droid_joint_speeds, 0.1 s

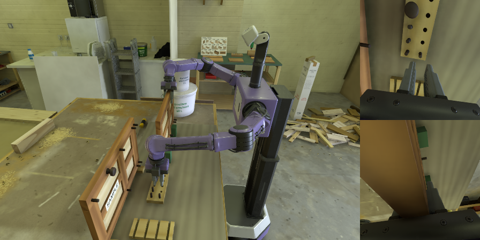R joints 112 19 83 72 95 94 114, 554 11 284, 0 38 -93, -100 0 0, 28. L joints 122 66 48 71 75 100 -121, 526 536 138, 0 0 -100, -100 0 0, 20. Torso joints 788. Base. Camera 363 1205 866, 9 -86 -51, -100 -10 0

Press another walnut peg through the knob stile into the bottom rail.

[0.00, 0.00, 0.00, 0.00, 0.00, 0.00, 0.00, 0.81, -0.28, 0.00, 0.03, 0.00, 0.13, -0.30, 0.12, 0.78, 0.000, 0.000, 0.000, 0.00]
